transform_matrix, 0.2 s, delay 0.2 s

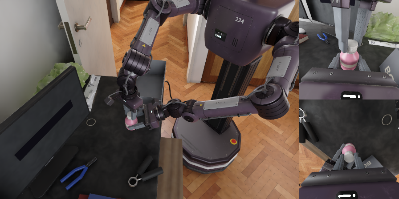R 629 -65 128, 0 0 -100, 9 -100 0, 31. L 630 -67 73, 78 -52 -35, -55 -83 0, 51. Camera 927 414 813, -44 -53 -73, -77 64 1
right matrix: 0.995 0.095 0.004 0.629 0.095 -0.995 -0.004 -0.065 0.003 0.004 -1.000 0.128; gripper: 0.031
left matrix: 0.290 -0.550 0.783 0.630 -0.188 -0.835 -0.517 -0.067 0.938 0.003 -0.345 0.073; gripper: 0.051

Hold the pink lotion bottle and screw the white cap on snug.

right matrix: 0.997 0.074 0.003 0.628 0.074 -0.997 0.002 -0.065 0.003 -0.002 -1.000 0.126; gripper: 0.021
left matrix: 0.291 -0.536 0.792 0.630 -0.185 -0.844 -0.503 -0.066 0.939 0.000 -0.345 0.074; gripper: 0.041
